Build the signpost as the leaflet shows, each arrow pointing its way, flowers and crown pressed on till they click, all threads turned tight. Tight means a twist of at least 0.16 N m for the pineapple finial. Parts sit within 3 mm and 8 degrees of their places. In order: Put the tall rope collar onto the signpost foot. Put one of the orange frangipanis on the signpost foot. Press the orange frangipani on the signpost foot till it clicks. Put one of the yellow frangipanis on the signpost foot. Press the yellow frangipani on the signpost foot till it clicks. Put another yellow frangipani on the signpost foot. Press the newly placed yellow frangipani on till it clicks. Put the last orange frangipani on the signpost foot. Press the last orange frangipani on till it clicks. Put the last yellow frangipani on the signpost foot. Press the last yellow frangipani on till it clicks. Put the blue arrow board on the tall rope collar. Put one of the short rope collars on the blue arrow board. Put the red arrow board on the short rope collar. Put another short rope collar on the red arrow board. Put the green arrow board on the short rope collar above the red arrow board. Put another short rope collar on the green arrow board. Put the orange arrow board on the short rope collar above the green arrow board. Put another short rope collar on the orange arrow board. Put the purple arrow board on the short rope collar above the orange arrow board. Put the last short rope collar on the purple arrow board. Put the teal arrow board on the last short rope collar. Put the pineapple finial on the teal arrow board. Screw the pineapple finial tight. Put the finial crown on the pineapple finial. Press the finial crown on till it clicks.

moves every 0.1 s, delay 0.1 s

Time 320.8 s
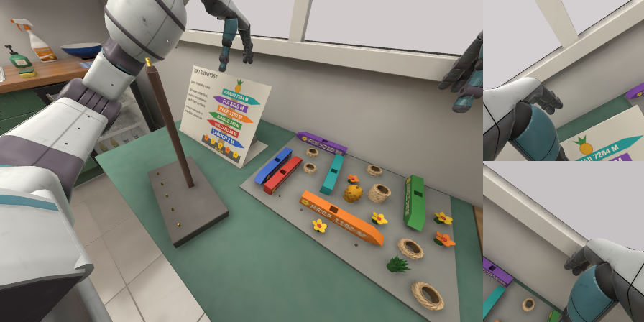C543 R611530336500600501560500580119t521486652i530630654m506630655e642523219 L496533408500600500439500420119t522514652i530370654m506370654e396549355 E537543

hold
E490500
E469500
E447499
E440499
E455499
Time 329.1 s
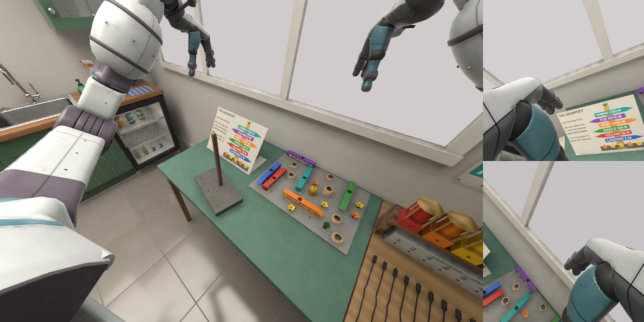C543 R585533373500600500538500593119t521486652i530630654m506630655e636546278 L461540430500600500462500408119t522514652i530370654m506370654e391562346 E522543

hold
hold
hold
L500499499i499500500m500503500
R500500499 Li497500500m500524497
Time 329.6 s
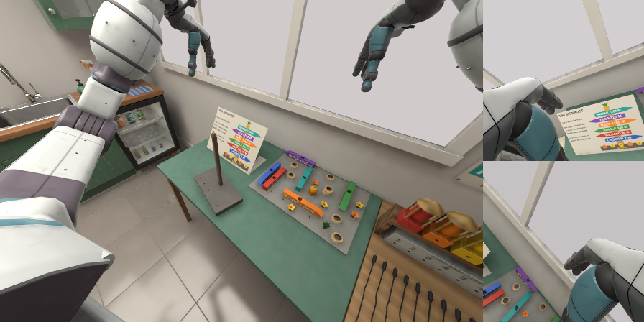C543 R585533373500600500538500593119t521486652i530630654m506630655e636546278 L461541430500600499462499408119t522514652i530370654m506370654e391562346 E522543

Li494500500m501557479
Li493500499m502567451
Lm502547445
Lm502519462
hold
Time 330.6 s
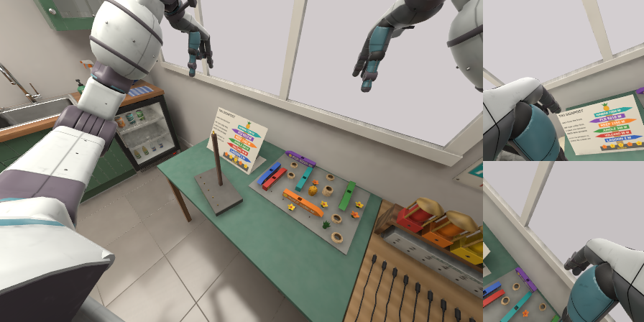C543 R585533373500600500538500593119t521486652i530630654m506630655e636547278 L462541430500600500462500408079t522512652i522380656m508446593e392562346 E522543

L534517490499499497500t499490501i499507499
L541521488499499497500t500490500i500507499
L543523487498499497500t500489500i500509500
L544525486498499497500t500489500i500510500
L544526486499499496500t500490500i500510500
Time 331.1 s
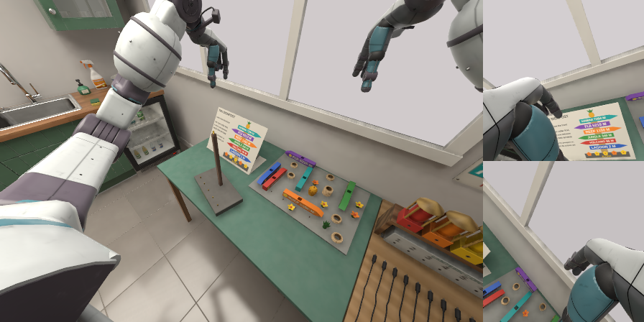C543 R585533373500600500538500593119t521486652i530630654m506630655e636546278 L480551424505600498463500407058t522497653i522391655m508446593e398570348 E522543

L544528487499498496500t500489500i500510500
L545528487498498496500t500490500i500504500
L545528487498499496500t500501500i500502500
L544529486499499496500t500491499i501513498m500500498e518518500
L543530486499499496500t500500499i500502500m500500499
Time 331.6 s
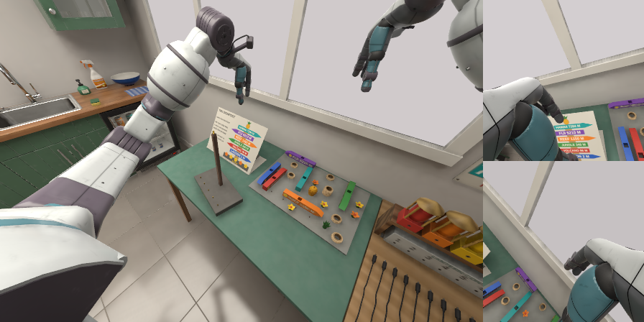C543 R585533373500600500538500593119t521486652i530630654m506630655e636546278 L505566417512599495466499406039t522483653i521403655m508446593e410581349 E522543

L542530487499499496500t500496500m500500501
L542532487499499496500m500500501
L542532488499499496500
L541533487499498496500
L541533487499498496500
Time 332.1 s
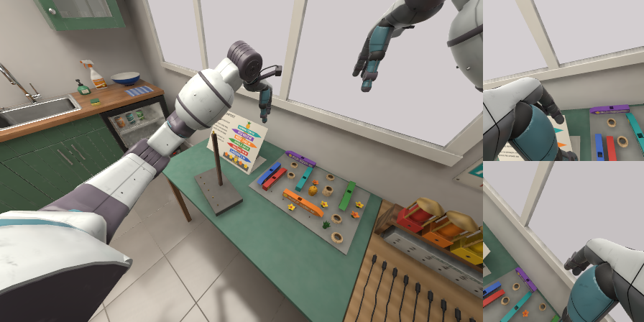C543 R585533373500600500538500593119t521486652i530630654m506630655e636546278 L531584408520598493469499405034t521480653i522405655m509446593e424595347 E522543

L540535487499499496500
L539535488499499496500
L539536488499498496500
L539537488500498496500e520520490
L538537489500499496500
